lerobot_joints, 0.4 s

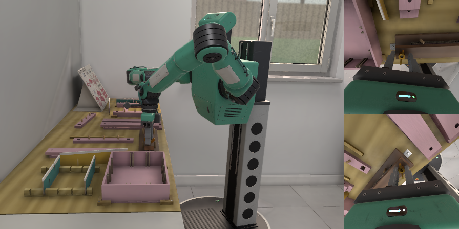R joints 81 38 -81 134 -94 97 -36, 388 -114 86, 0 0 -100, -76 -65 0, 18. L joints -52 141 43 126 104 -58 47, 455 199 82, 0 0 -100, -41 -91 0, 37. Torso joints 520. Base. Camera 718 1371 506, -28 -92 -25, -96 28 4
{"right_j1.pos": 80.6, "right_j2.pos": 38.3, "right_j3.pos": -81.0, "right_j4.pos": 133.6, "right_j5.pos": -93.6, "right_j6.pos": 97.2, "right_j7.pos": -36.1, "right_grip.pos": 16, "left_j1.pos": -52.0, "left_j2.pos": 141.0, "left_j3.pos": 43.1, "left_j4.pos": 126.2, "left_j5.pos": 103.8, "left_j6.pos": -57.8, "left_j7.pos": 47.1, "left_grip.pos": 33, "t1.pos": 519.8, "forward.pos": 0.0, "left.pos": 0.0, "turn_left.pos": 0.0}

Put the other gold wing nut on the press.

{"right_j1.pos": 79.9, "right_j2.pos": 38.3, "right_j3.pos": -81.6, "right_j4.pos": 133.6, "right_j5.pos": -94.8, "right_j6.pos": 96.9, "right_j7.pos": -36.2, "right_grip.pos": 12, "left_j1.pos": -52.1, "left_j2.pos": 141.1, "left_j3.pos": 43.1, "left_j4.pos": 126.2, "left_j5.pos": 103.6, "left_j6.pos": -57.6, "left_j7.pos": 47.1, "left_grip.pos": 33, "t1.pos": 519.7, "forward.pos": 0.0, "left.pos": 0.0, "turn_left.pos": 0.0}
